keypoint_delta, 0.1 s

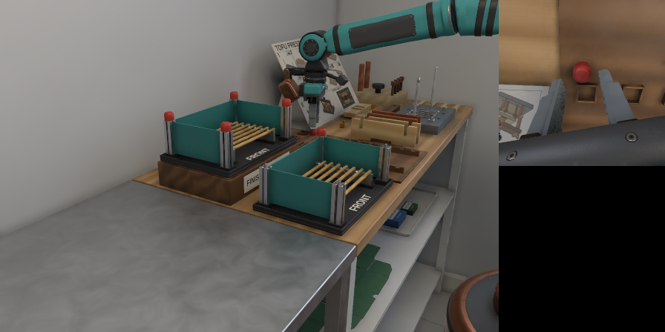R 192 388 1375, 0 100 0, -30 0 -95, 37. Base. Camera 439, 0 36 93, 100 1 0

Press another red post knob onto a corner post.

R500504500500500500500500500 B500500500
